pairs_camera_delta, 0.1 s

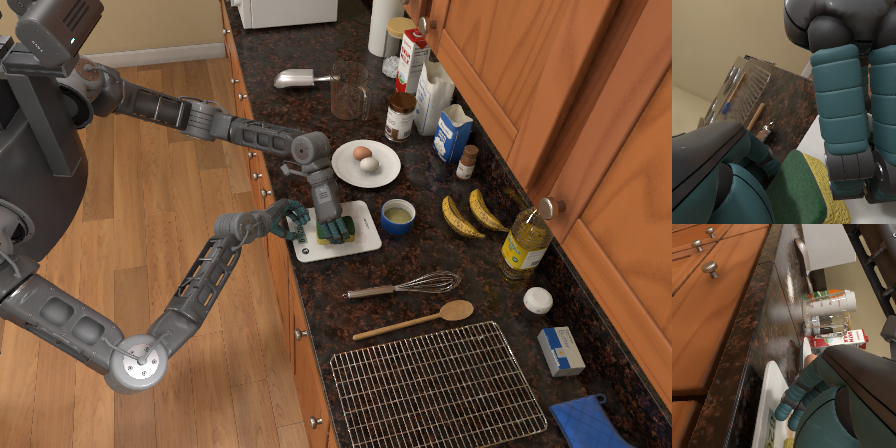R -96 14 1384, 66 44 60, 6 -84 55, 25, tips 13 29 123, 20 69 125, 4 68 125, -12 70 122. L -1 20 1382, 33 64 69, -9 -71 70, 43, tips 12 -15 125, 21 -73 126, 4 -73 126, -13 -69 122. Base. Camera 1099, 5 -65 -76

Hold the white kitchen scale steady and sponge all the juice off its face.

R: position x=-1 y=+7 z=+4 rotation rx=-0.7 ry=-0.3 rz=+0.5 grip=+3 thumb thumb_x=+2 thumb_y=-3 thumb_z=+1 index index_x=+1 index_y=-1 index_z=+0 middle middle_x=+0 middle_y=+0 middle_z=+0 ring ring_x=+0 ring_y=+0 ring_z=+0 | L: position x=-9 y=-17 z=+21 rotation rx=+0.3 ry=-2.0 rz=-1.6 grip=-15 thumb thumb_x=+3 thumb_y=-3 thumb_z=+0 index index_x=+0 index_y=+4 index_z=-1 middle middle_x=+0 middle_y=+2 middle_z=-1 ring ring_x=+0 ring_y=+3 ring_z=-1 | base forward=+0 left=+0 turn_left=+0.0
